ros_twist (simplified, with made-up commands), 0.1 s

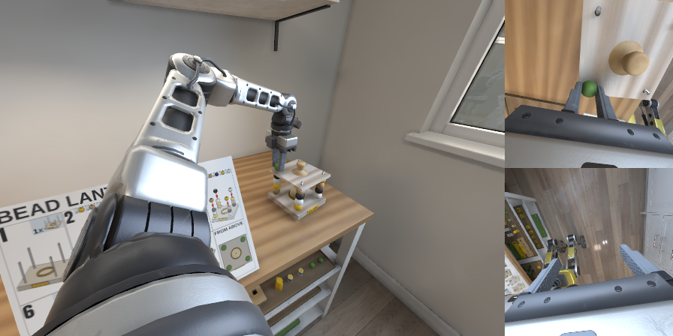R 304 -351 446, 0 0 -100, 0 -100 0, 110. L 430 537 153, 0 1 -100, 1 -100 -1, 26. Base. Head 62 30. Camera 82 80 465, 41 77 -50, 88 -47 0

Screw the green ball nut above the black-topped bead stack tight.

right_twist: {linear: {x: 0.000, y: 0.000, z: 0.000}, angular: {x: 0.00, y: 0.00, z: 0.00}}
right_gripper: {position: 0.110}
left_twist: {linear: {x: -0.001, y: 0.005, z: -0.009}, angular: {x: 0.05, y: 0.02, z: -2.22}}
left_gripper: {position: 0.012}
cmd_vel: {linear: {x: 0.000, y: 0.000}, angular: {z: 0.00}}
head: {pan: 0.00, tilt: 0.00}
